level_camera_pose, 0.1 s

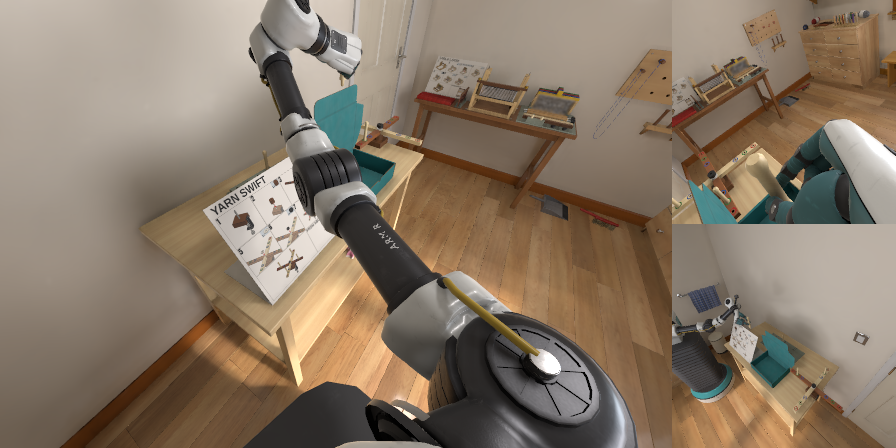R 24 146 733, 1 57 82, 100 0 -2, 2, tips 15 34 124, 16 58 125, 7 44 65, -10 43 58, -22 41 52. Base. Head -40 42. Camera 622, 3 70 71, 100 -4 0
R506536433501557582600500498002t500500500i500500500m500500500r500500500l500500500 B500500500 E500500

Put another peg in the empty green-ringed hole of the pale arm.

R507537434501557582600500498000t502507498i501493498l501500500 B508479496
